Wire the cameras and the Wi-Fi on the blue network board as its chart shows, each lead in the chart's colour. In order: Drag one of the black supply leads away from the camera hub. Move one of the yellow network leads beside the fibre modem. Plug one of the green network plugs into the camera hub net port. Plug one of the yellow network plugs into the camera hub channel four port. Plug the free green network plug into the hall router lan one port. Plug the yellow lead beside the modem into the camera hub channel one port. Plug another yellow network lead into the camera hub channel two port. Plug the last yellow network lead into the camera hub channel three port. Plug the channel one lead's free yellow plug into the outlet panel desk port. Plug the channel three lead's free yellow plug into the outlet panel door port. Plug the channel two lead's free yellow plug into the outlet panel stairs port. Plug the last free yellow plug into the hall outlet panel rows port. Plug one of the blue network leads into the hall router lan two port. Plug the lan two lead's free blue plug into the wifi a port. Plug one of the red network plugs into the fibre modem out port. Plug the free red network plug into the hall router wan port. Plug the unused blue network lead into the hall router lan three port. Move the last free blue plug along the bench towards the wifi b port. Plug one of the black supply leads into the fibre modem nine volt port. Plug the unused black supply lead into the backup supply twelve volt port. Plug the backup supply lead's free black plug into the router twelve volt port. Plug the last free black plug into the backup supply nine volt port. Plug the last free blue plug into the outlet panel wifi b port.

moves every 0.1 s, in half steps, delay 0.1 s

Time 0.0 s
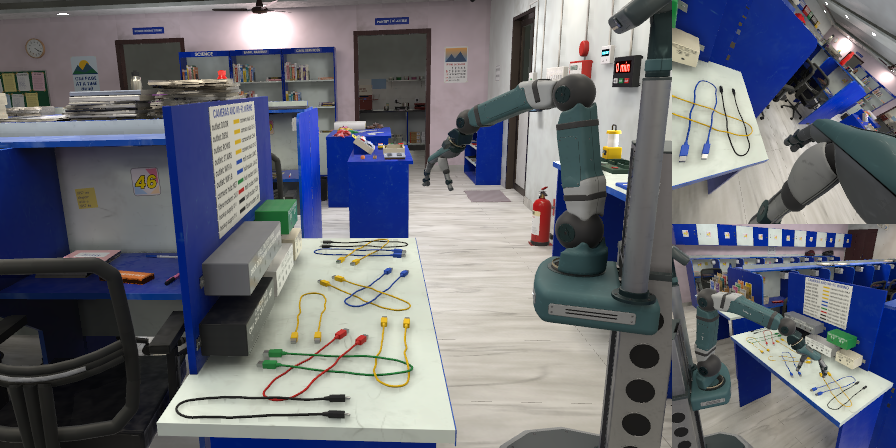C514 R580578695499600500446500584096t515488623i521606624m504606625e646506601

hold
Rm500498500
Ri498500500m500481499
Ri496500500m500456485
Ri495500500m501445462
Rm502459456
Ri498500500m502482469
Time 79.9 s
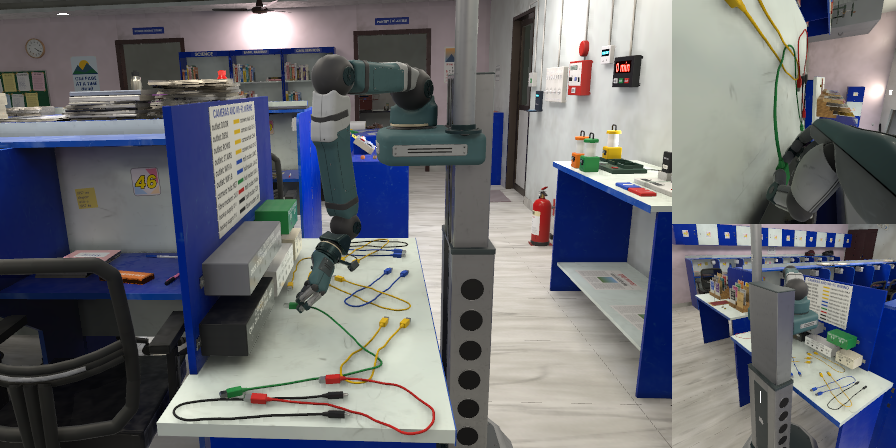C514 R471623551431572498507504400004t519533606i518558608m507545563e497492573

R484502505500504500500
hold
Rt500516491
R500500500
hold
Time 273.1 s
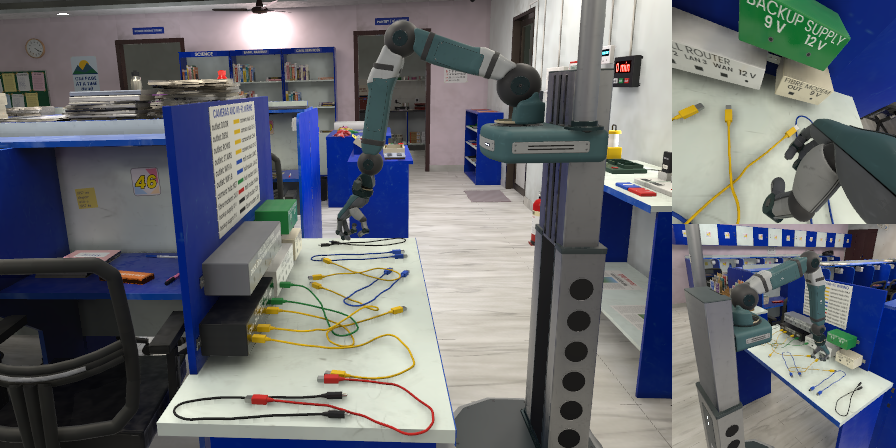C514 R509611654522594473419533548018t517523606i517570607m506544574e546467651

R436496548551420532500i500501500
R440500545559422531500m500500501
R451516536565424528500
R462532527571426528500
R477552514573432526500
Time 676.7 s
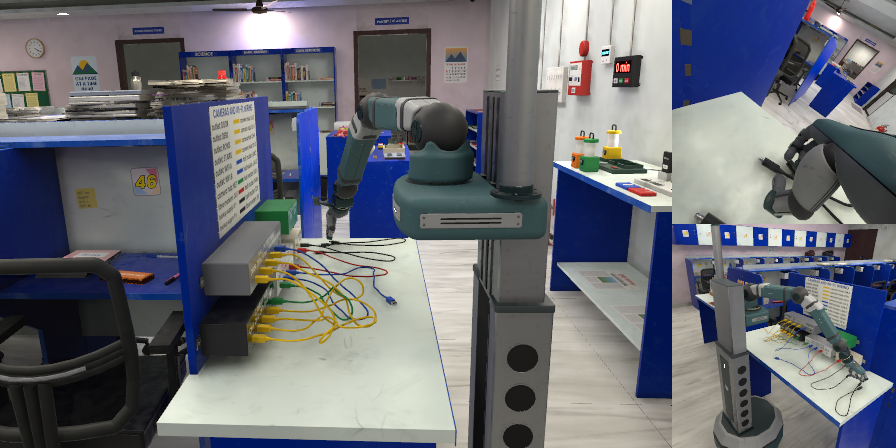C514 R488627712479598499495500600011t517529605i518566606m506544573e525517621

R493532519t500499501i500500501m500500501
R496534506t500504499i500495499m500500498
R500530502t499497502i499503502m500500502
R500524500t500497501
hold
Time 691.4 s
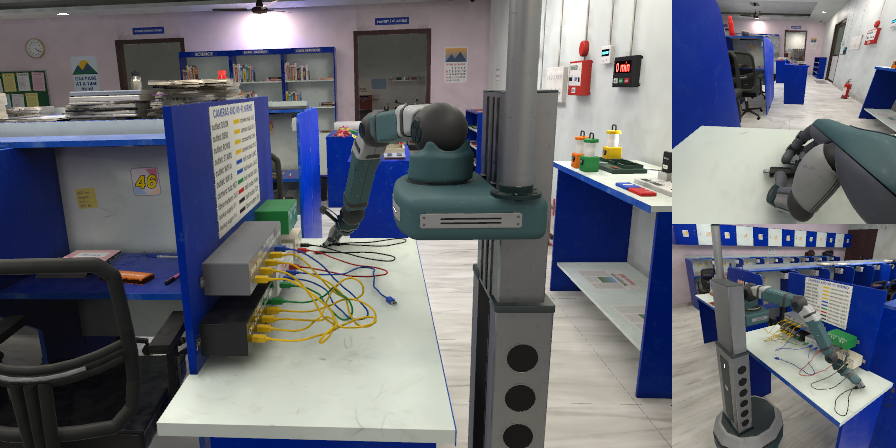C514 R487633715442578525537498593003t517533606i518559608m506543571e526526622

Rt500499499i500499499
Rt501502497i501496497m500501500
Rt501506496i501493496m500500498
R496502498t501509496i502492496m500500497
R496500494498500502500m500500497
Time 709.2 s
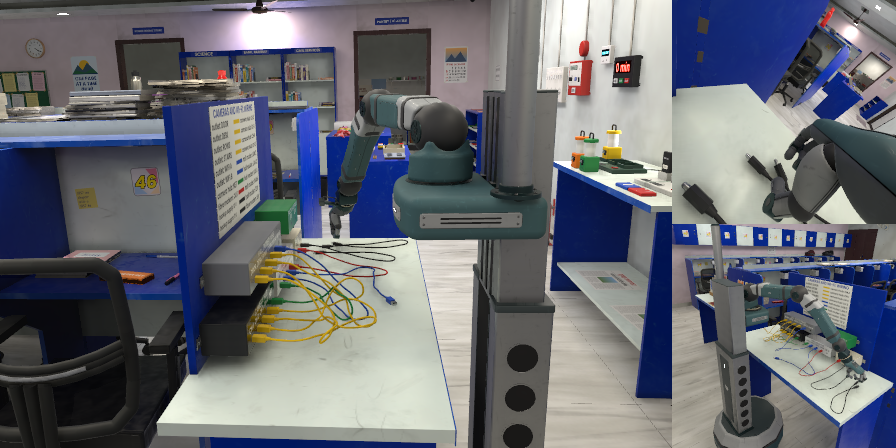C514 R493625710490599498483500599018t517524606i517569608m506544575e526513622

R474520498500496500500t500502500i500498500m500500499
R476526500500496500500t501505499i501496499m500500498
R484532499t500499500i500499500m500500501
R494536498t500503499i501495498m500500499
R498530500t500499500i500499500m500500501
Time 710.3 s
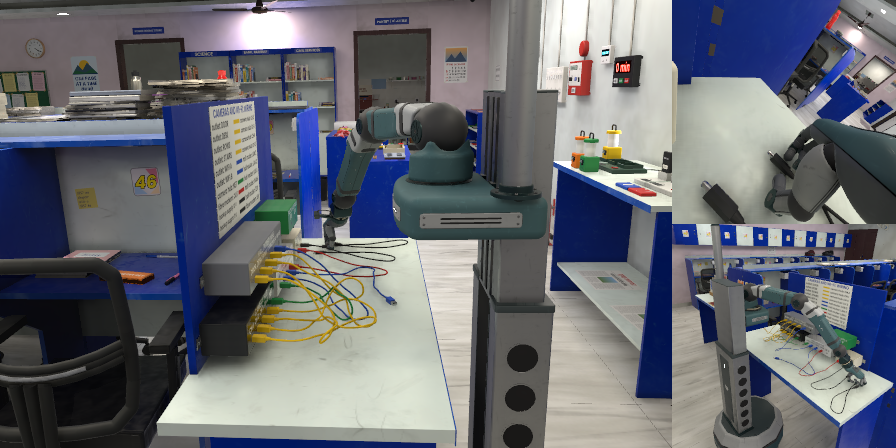C514 R489635709490599498481500598013t517528606i517567608m506544574e524524621

hold
Rt500504500
Rt500502500i500495500
Ri500495500
Rt500498500
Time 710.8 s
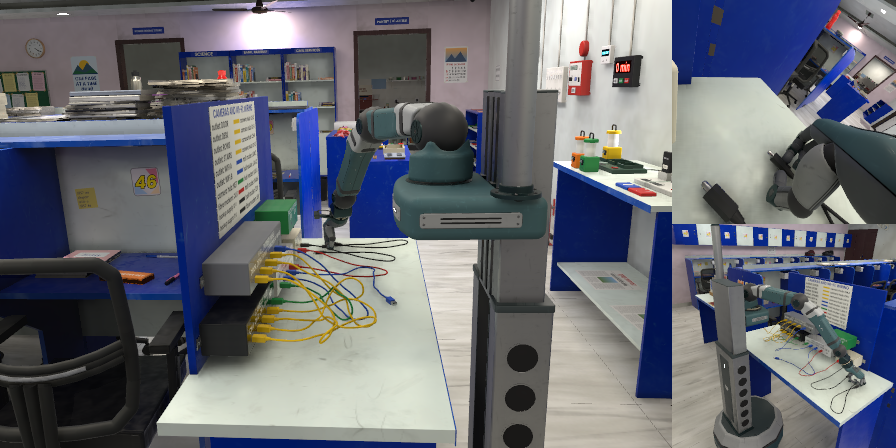C514 R489635709490599498481500598004t518533606i518560608m506544574e524524621

Rt500496500i501495500
Rt500502499i500498499
Rt501507497i501495497m500500497
Rt501510496i501494495
Rm500500497
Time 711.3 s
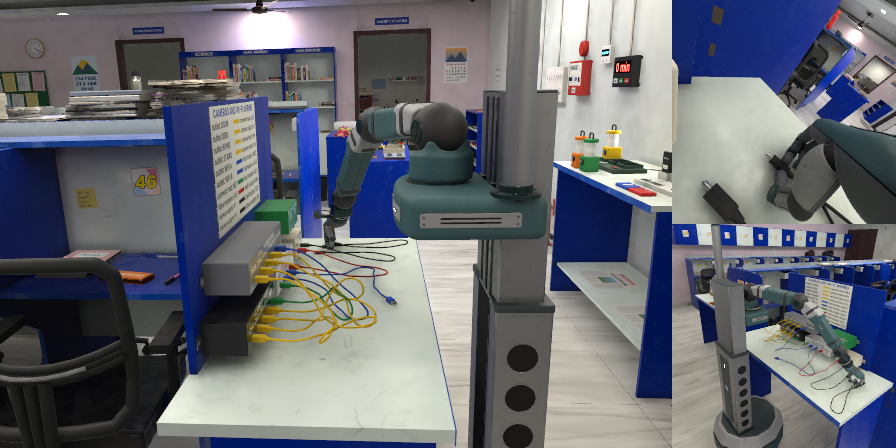C514 R489635709490599498481500598002t518534605i519556607m506544572e524524621

Rt501508497i502492496m500500497
R500494500m500500497
R500484500m500500497
R500466500m500500497
R500444498
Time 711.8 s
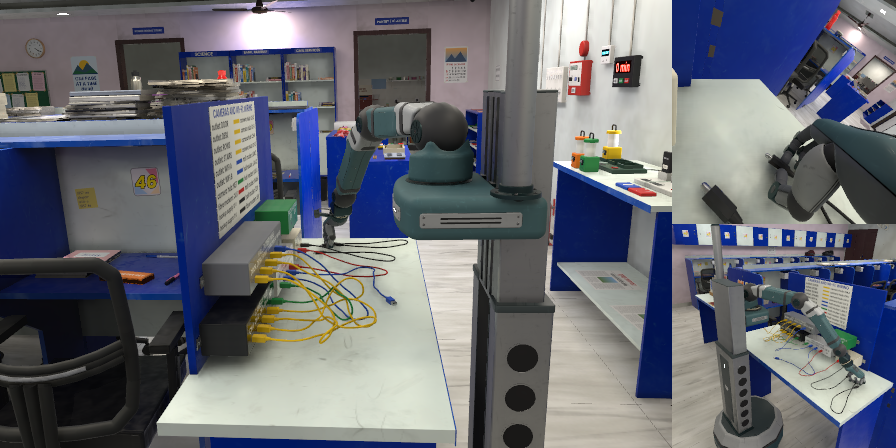C514 R489632709490599498481500598001t518534606i520556607m506544567e524520621

R499432484m500500497
R499430462500498500500
R499440436500496500500m500500497
R499456408498494500500
R498474388498492500500
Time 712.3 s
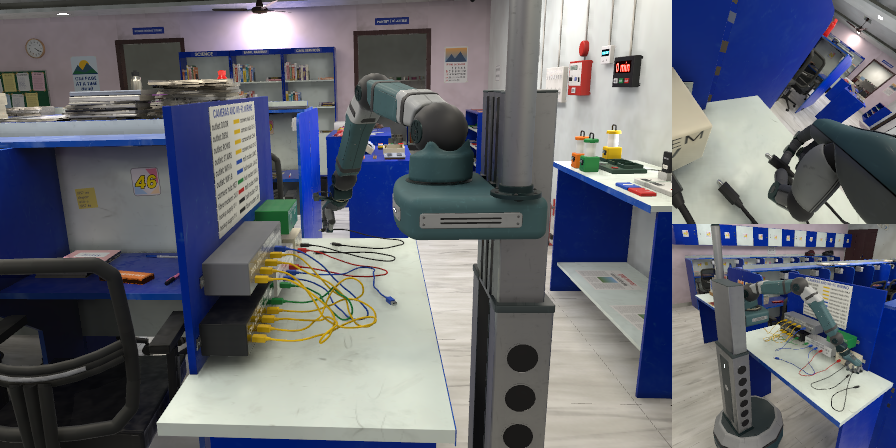C514 R489617700489599499479499598001t518534606i520556607m506544564e524502619

R497482376498492500500m500501499
R496484372498490500500
R497484374498490498500
R497488376498490500500
R497494378498490500500
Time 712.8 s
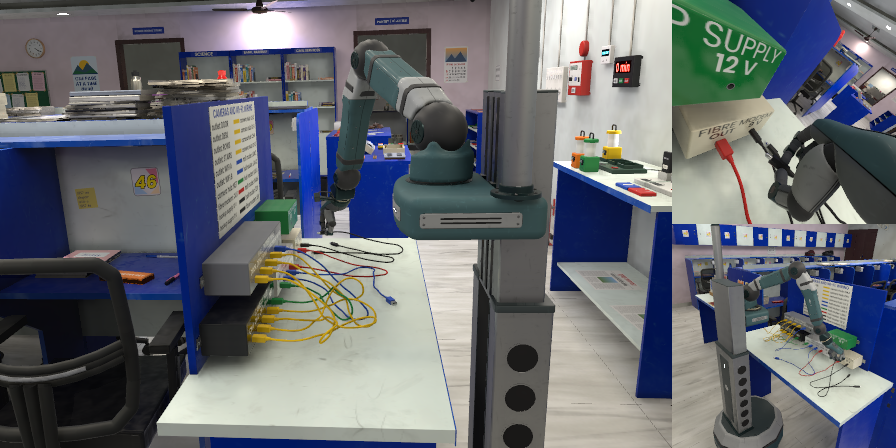C514 R489612666490599498471499596001t518534606i520556607m506545562e521480608

R496514394498490500500
R496542420498490498500
R494570448
R496586472
R497582488
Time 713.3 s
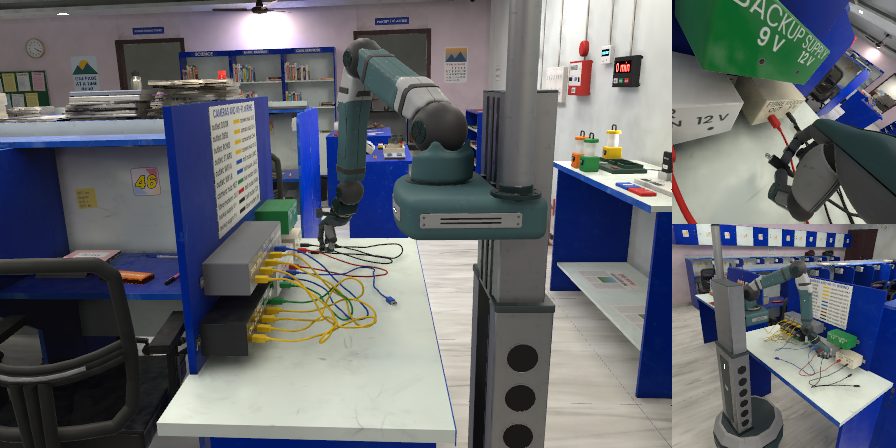C514 R488624648490599496465500594001t518534606i520556607m506545562e515485609

R498566496500500500500
R500546500
R500526500
R500512500
hold
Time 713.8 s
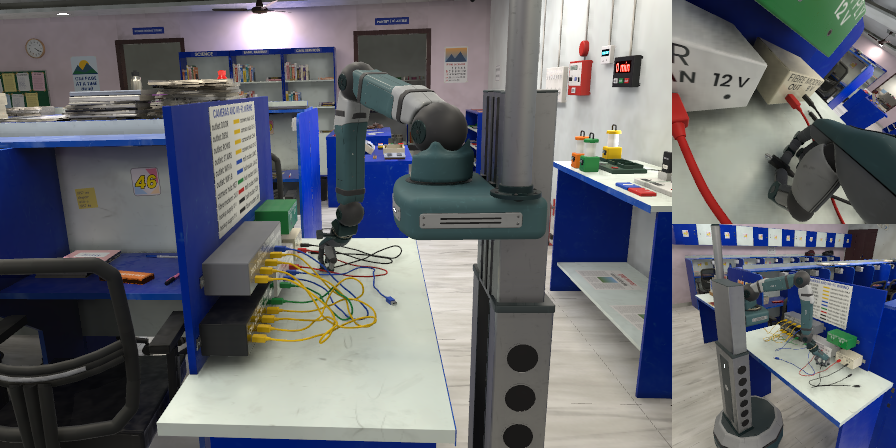C514 R488635647490599496465500593001t518534606i520556607m506545562e513496612

hold
hold
R502500500499510508500t501506497i499494497
R502500500497522516500t501504498i499496498
R502502498494538531500t501503499i500497499
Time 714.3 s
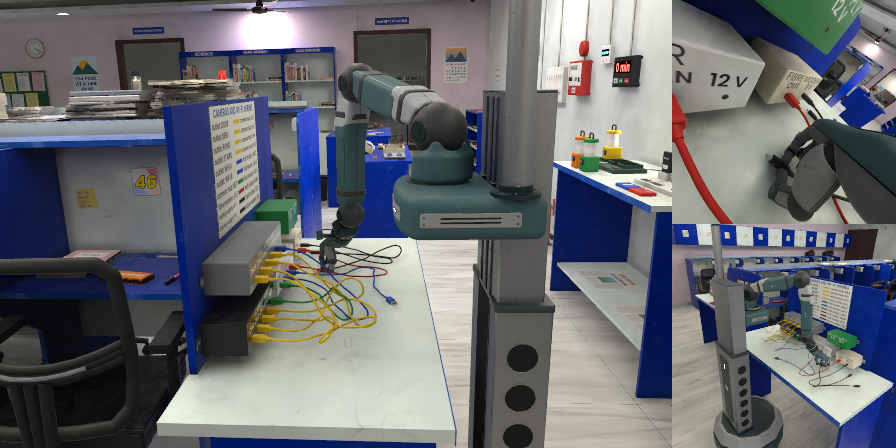C514 R488635647485599496471499596002t518534606i519557607m506545562e513496612

R502502498493552545500t501502499
R502504498496558556500i501497499m500500501
R502504498500554558500t501501499i500497499
R502506498504540548500i500498499m500500502
R502504498503526534500m500500502
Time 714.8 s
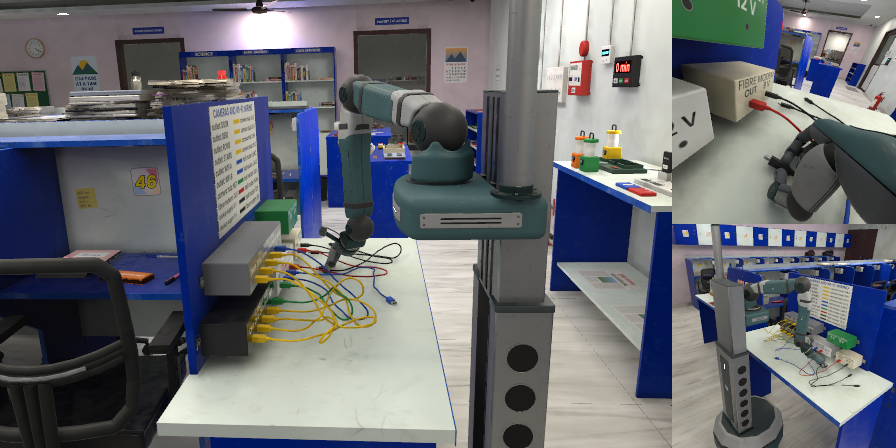C514 R487635647447585508513499599002t519534606i519557608m506545563e513503614

R502504498501514518500m500500502
Rm500499502
hold
R500502498500500500500t499501500m500500502
hold
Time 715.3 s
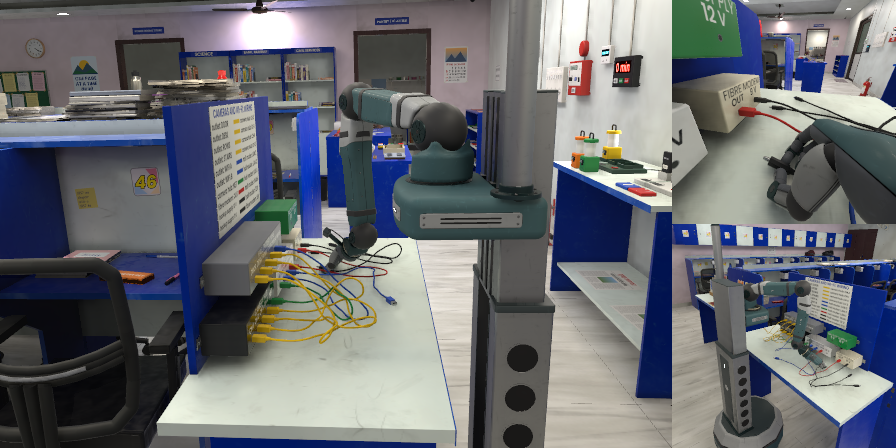C514 R486635647438578514522500598002t519534606i519558608m506544566e513508615

Rm500500501
Rt500501499
Rt500501500i500499500
Rt500499500i500501500
Rt500497500i499503500
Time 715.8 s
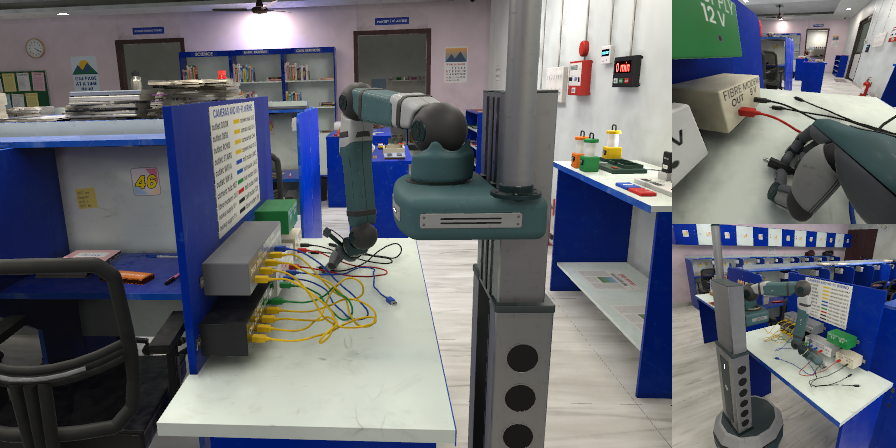C514 R486635647438578514522500598002t518534606i519558608m506544567e513508615

Rt500497500
hold
Ri500502501
hold
Ri500502501
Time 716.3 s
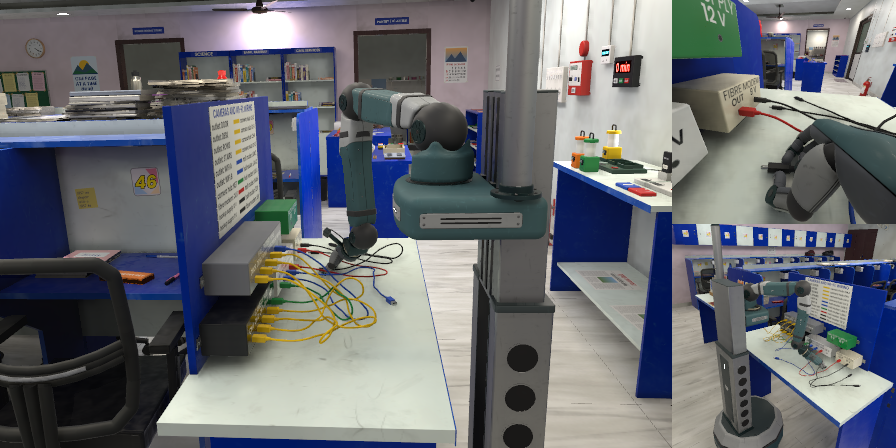C514 R486635647438578514522500598006t518531606i518560607m506544567e513508615

Ri500502501
Ri500503501
Rt499504500i500497501m500500507
Rt499505500i500496500
Ri500495500
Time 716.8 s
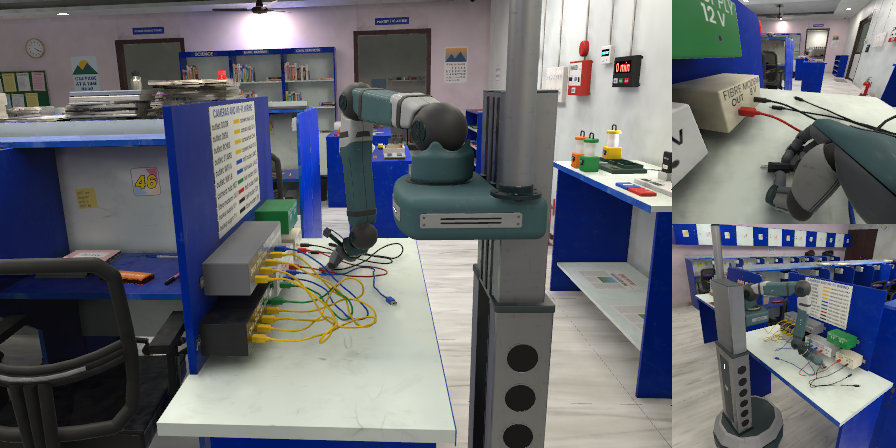C514 R486634647438578514522500598004t518533607i519559608m506543572e513508615

Rt500501499i500498499
Rt500505497i501495497m500500498
Rt501509495i502491495m500500497
Rt501510495m500500497
R500494500i501492496m500500497
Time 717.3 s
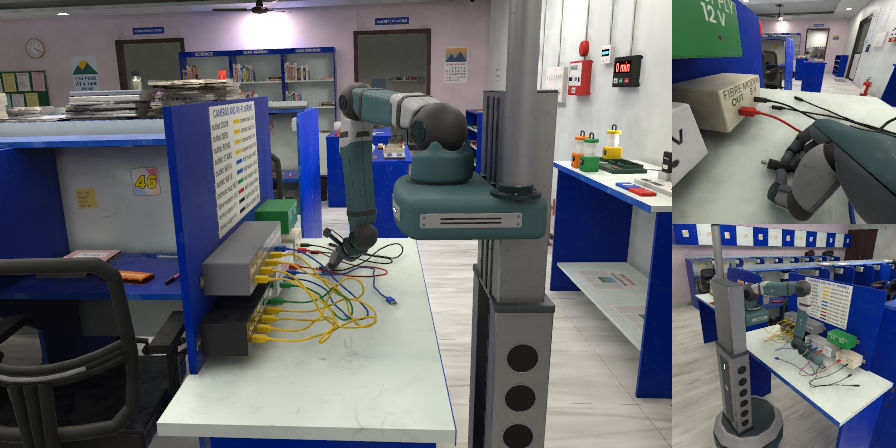C514 R486635647438578513522500598001t518534606i519557607m506544571e513508615

R500482500t500506498i500494498m500500497
R500464502t500503499i500497499m500500497
R498450502m500500497
R500454500t500504498m500500497
R500466498m500500497
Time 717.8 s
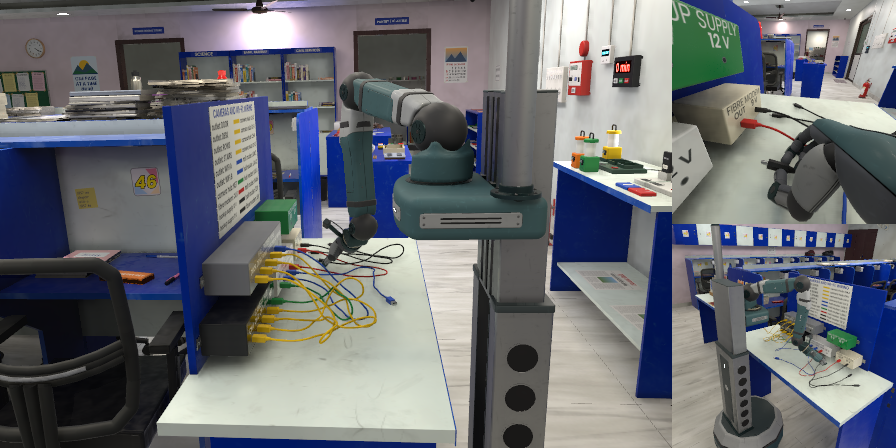C514 R486626647439578514522500598002t518534606i519557608m506544566e514499614

R500482500
R498494500m500501498
hold
hold
hold
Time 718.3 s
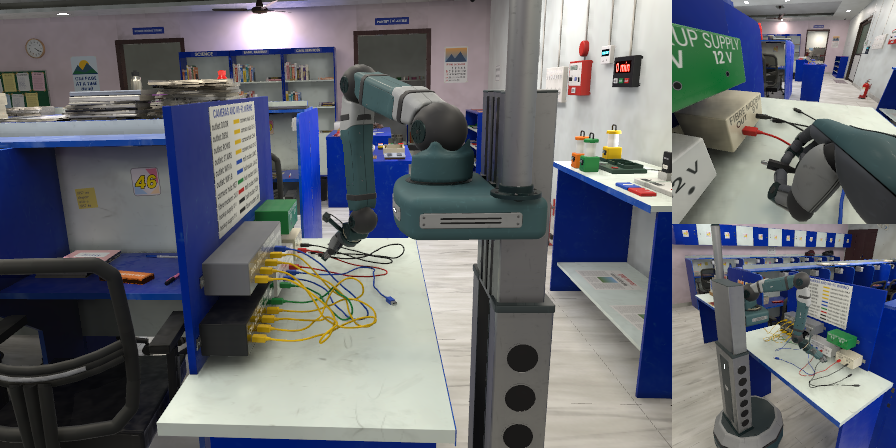C514 R486624647439578513521500598002t518534606i519558608m506545564e514497613

R502486504500498496500
R505472512499498492500
R514460531497498488500
R524460550497498482500
R536464576494498478500m500500499
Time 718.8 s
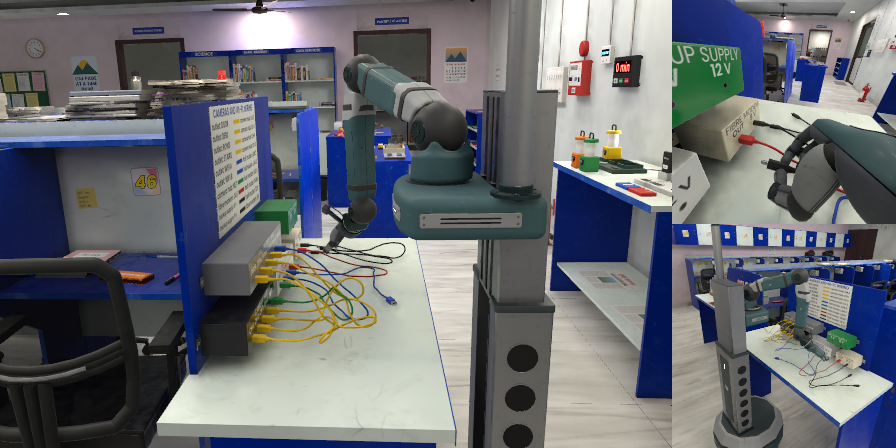C514 R488618651443582512520500598002t518534606i519558608m506545563e517491612

R545474593494498476500
R550480603492500477500t500505498i500495498
R550482605490498479500t501506497i501495497
R550488601490496479500t500507497i501494497
R547500591490494479500t501508496i502493496
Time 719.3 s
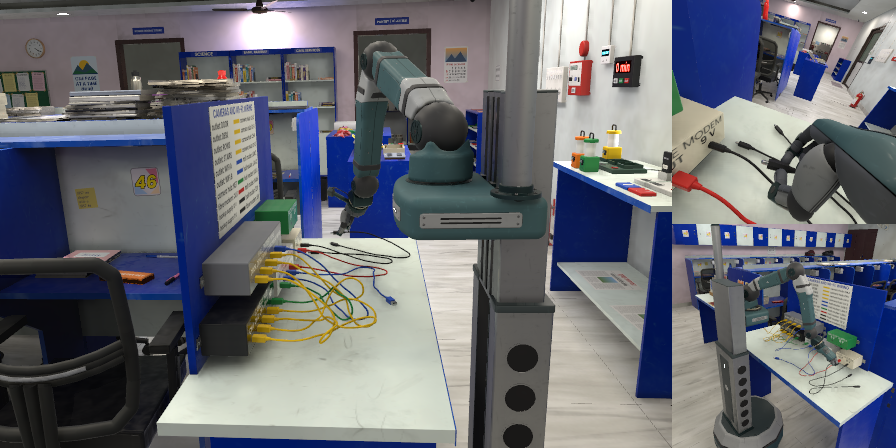C514 R501613678462592504518503598002t518534606i519557607m506545563e529483614

R539528571491490481500t501509496i502492496
R528554550493488482500
R516574527493488486500t501510496i501491496
R509580511495490490500
R504568504498494494500
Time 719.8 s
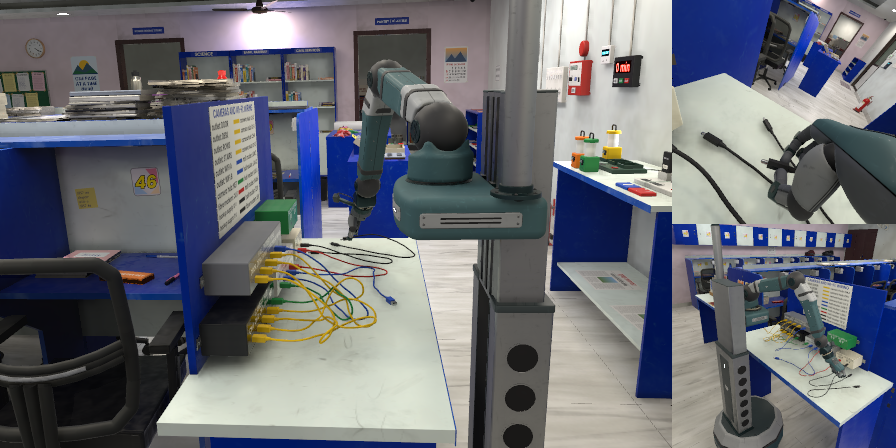C514 R507626689475597494510509599001t518535607i520557608m506545563e532498620

R502550500
R502530500
R502516500t500507496i500494497
R502506500t500504497i499496498
R500502500i500496498
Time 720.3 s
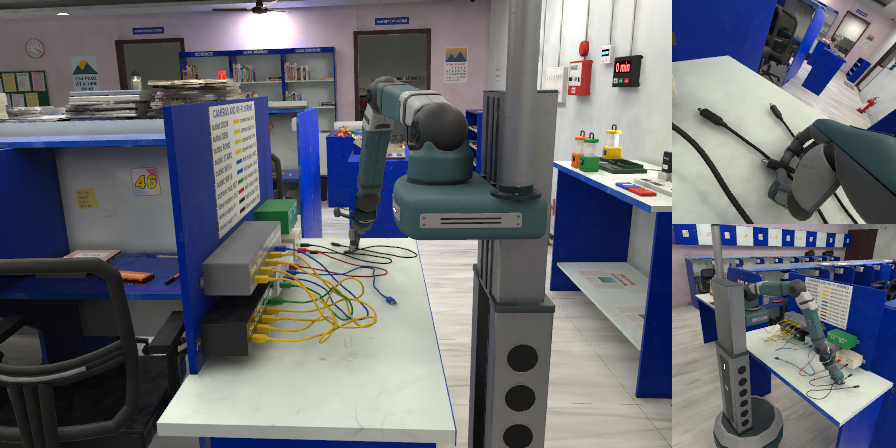C514 R508634689476597493509509599001t518534607i519557608m506545563e532504622

hold
Rt501505498
hold
Rt501504498i501496498
Rt500502499i500498499
Rt499500500i500501500
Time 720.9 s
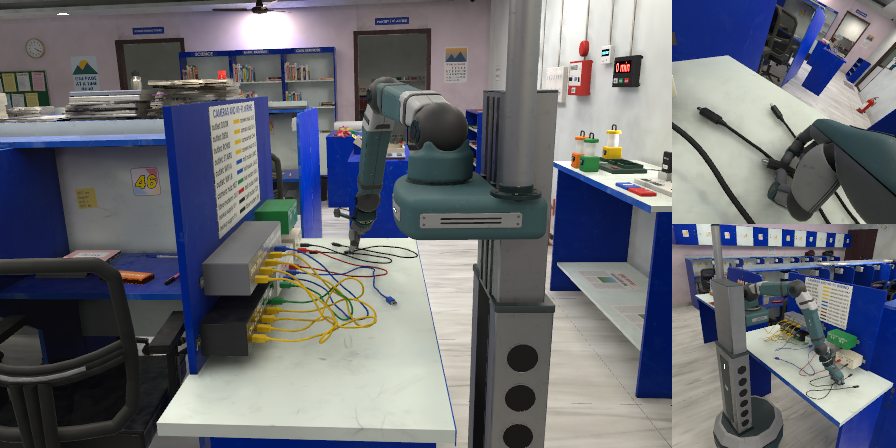C514 R507634689476597493509509599002t519534606i519557608m506545563e532505622

Rt500497501i500503500
Rt500495501i500504500
Rt499489500i499512499m500499504
Rt499490501i499510500m500498507
Rt499496500i499506500m500499509
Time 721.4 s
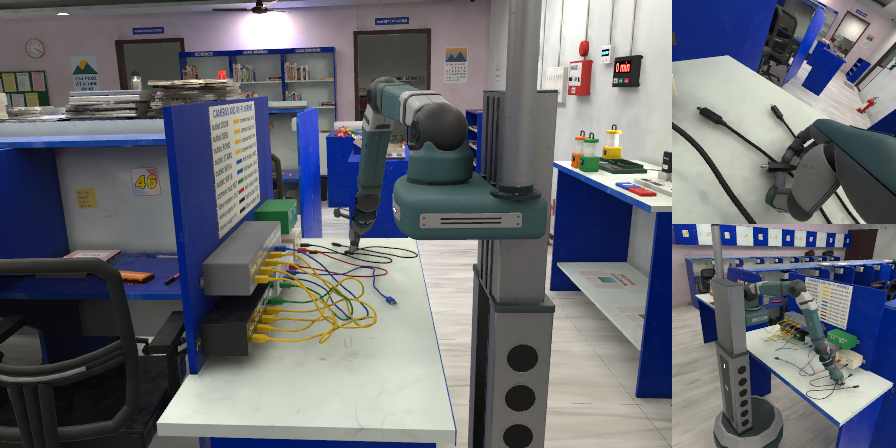C514 R507634689476597493509509599014t518526607i518566608m506544565e532505622

Rt499500499
Rt500502499m500501504
R500498500m500500503
R500488500m500500502
R502478500
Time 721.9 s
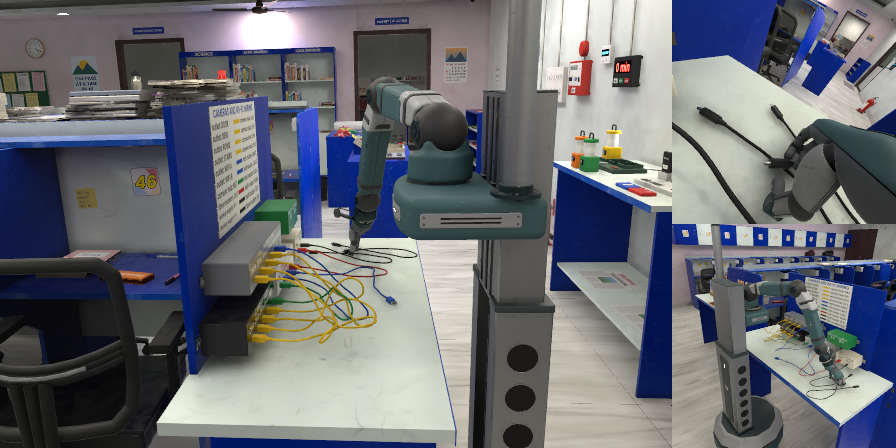C514 R507634689476597493509509599017t517524607i517569608m506543574e532504622

R512466503500502500500
R525458508500504500500
R529462514500506500500
R529474512500506500500
R521488508
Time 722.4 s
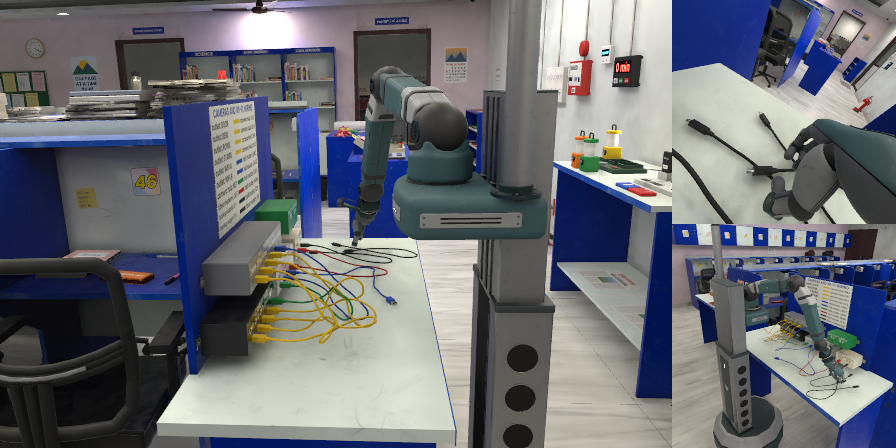C514 R512625691476597494512509599017t517525607i517569608m506543574e535497620

hold
R502498500
hold
hold
hold
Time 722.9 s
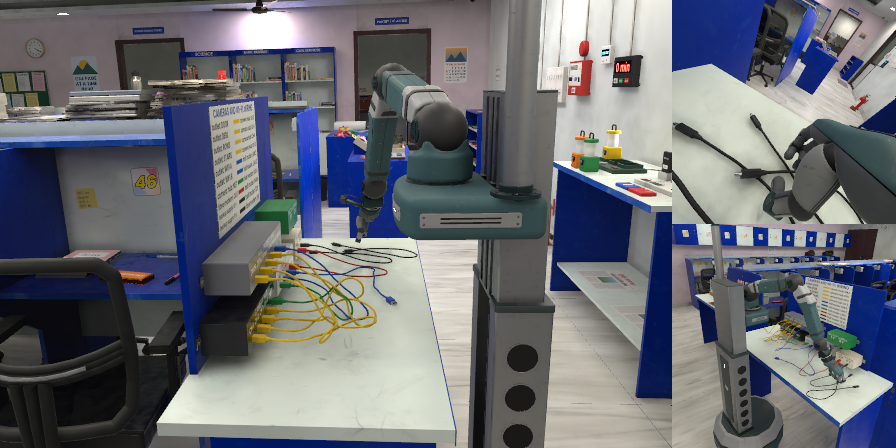C514 R514624692476597495513508599017t517525607i517569608m506543574e536496620

R492502499501486492500t500501500i500499500
R484504497507472483500t500503499i500497499m500500499
R473508494512452473500t500503500i500497500m500501500
R469510492516442467500t500503499i500497499m500500499
R471516494514448469500t500501500i500499500m500500501
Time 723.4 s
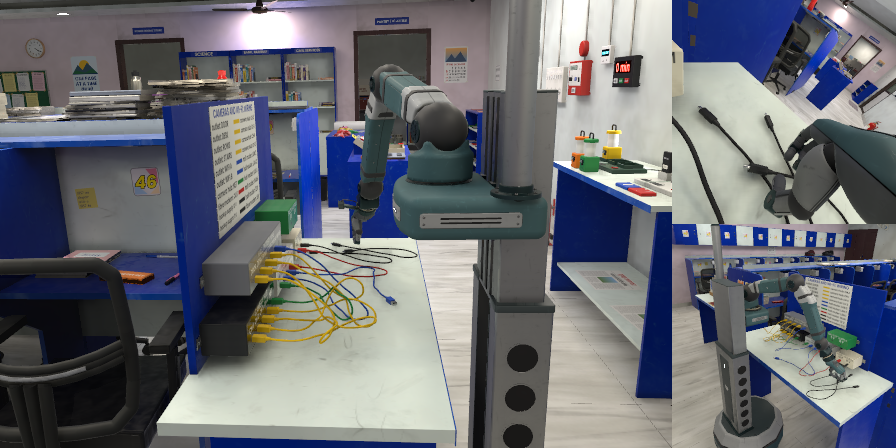C514 R510626691495600498483502599013t517527606i517566607m506544574e532497620

R478522496510464479500t500502499i500497499m500500499
R488528497505482490500t500499500i500500501m500500501
R496532496502494496500t500502499i500497499m500500499
R500528498t500499501i500501501m500500501
R498520500
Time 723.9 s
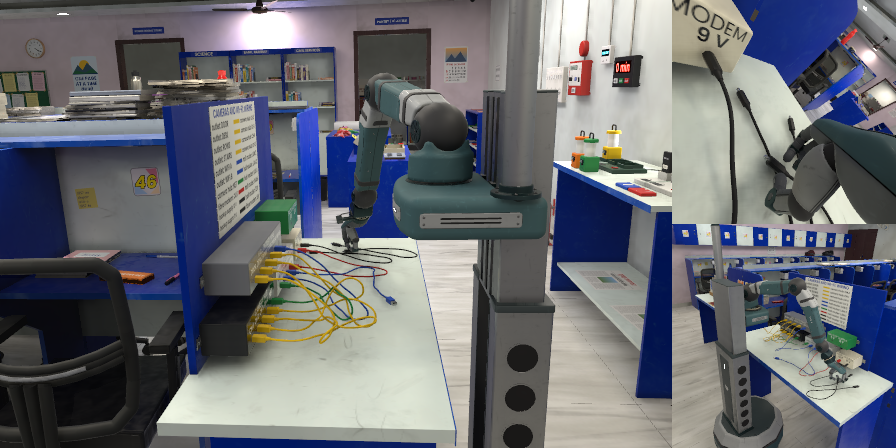C514 R508633690505600502467500594010t517529605i518564607m506543573e530503621

R498512500
hold
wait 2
Rt500505500i500495500
hold
Ri501494500
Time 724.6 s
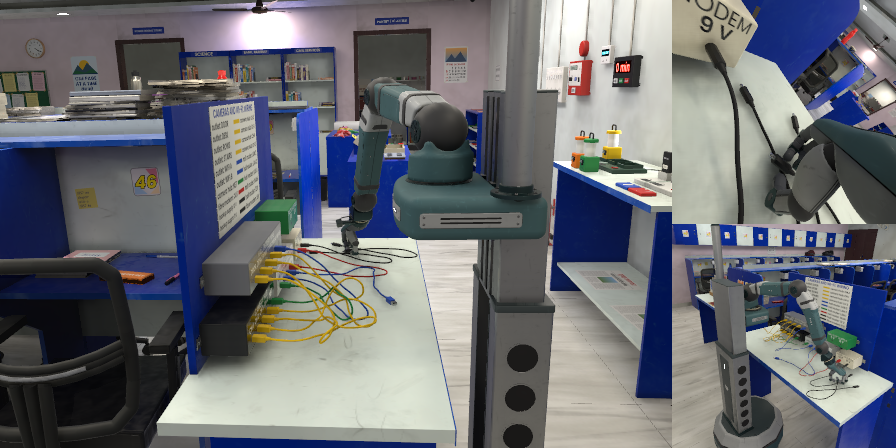C514 R508634690505600502467500594009t517530607i518564608m506544574e530505621

Ri501494500
Ri501494500
Rt500498500i500497500
Rt501501499i501497498m500500499
Rt501505497i501495496m500500497
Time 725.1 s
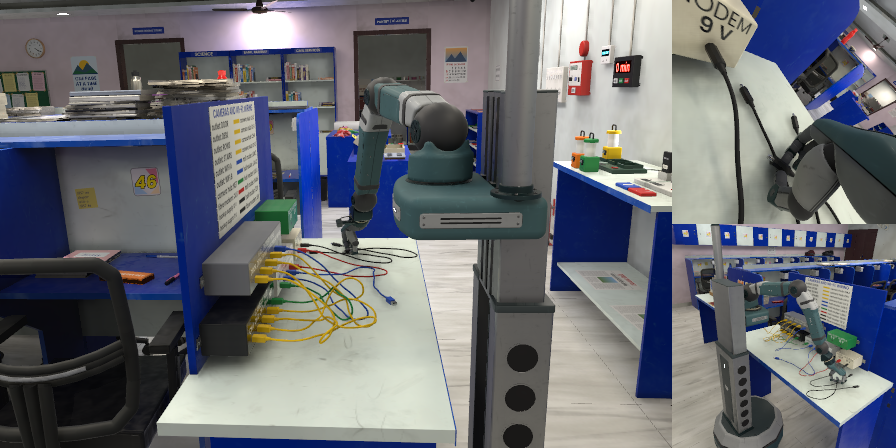C514 R508634690505600502467500594004t517532607i519557609m506544574e530505621

Rt501509496i501493495
Rm500500497
Rt501509496i502491496m500500497
Rm500500497
R500494500m500500497
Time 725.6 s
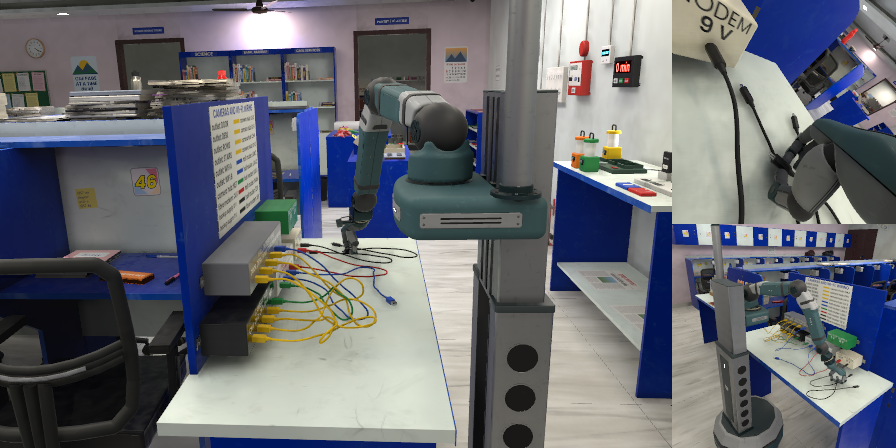C514 R508634690505600502467500594001t518534605i519556607m507544570e530505621

R500484500m500500497
R500468500
R500448498m500500497
R495434486500498500500
R488430471500496500500
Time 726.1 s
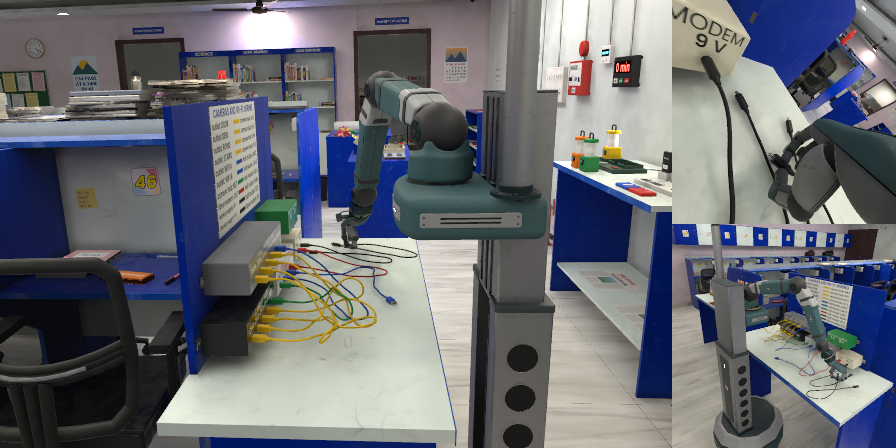C514 R508626690505600502467499594000t518535605i520557608m507544565e530496619

R476440448498492500500t501507497m500501498
R466454422498490500500
R457468403498486500500
R452478391500484500500
R450486391500482500500
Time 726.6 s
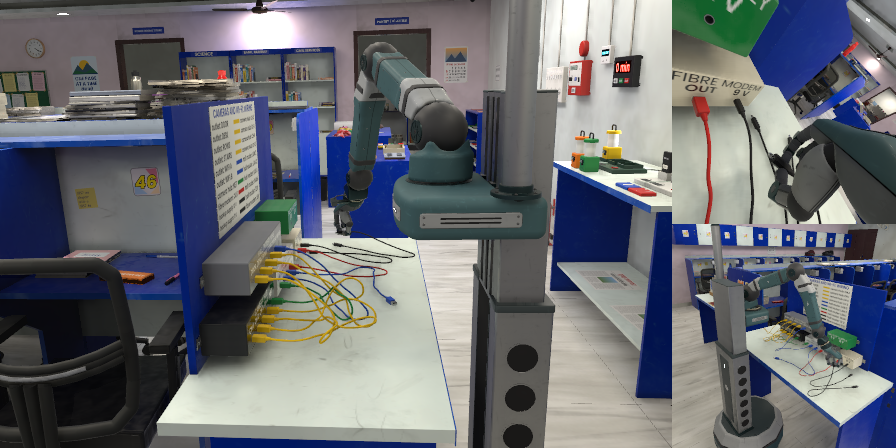C514 R500613672505600503459499591001t518535605i520557608m507545563e525480610

R452494395498482500500
R459514411498484500500
R469544434498488500500
R479570459498492500500
R487584481
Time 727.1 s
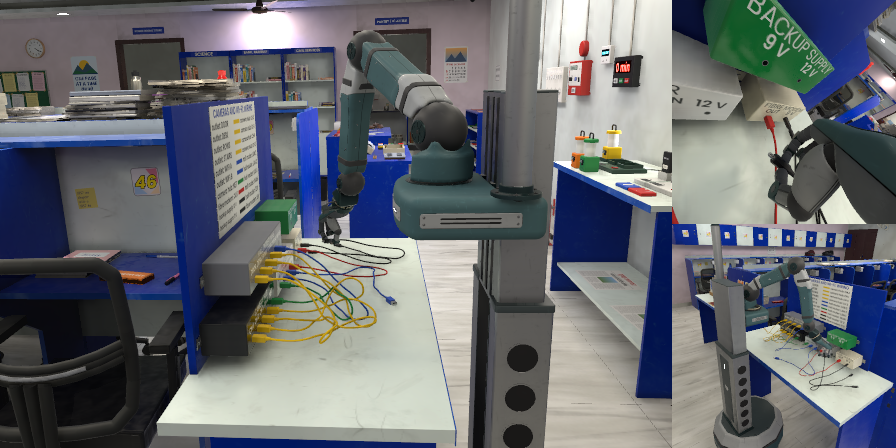C514 R491616651504600504448499585001t518535605i520557608m507545563e518478606

R493580492500498500500
R498564496
R500542498
R500524500
R500512500
